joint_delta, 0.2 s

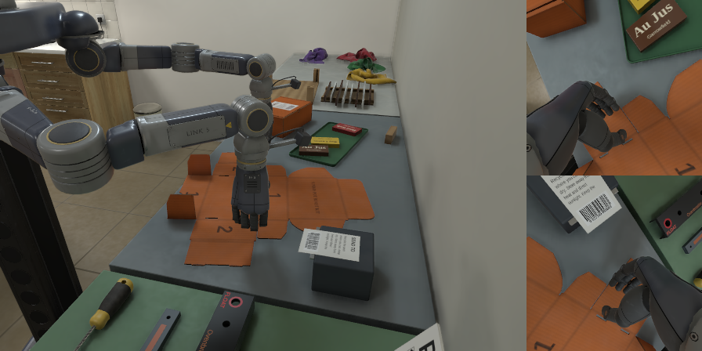R joints 25 82 -82 54 77 -93 115, 612 -165 78, -3 58 -82, 4 -82 -58, 35, tips 15 22 124, 21 72 126, 4 72 126, -12 72 122, -27 75 109. L joints 30 84 -85 56 81 -92 115, 605 200 77, -2 -58 -82, -1 -82 58, 34, tips 15 -22 124, 21 -72 125, 4 -71 125, -12 -72 122, -27 -74 109. Torso joints 573. Base. Camera 665 -838 539, -6 87 -48, 100 6 -1

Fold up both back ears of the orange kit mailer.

R452493508396485524446501t500500500i500501500m500500499l500500500 L452493503398489523449501t500500500i500500500m500500500r500499500l500499500 B500500500
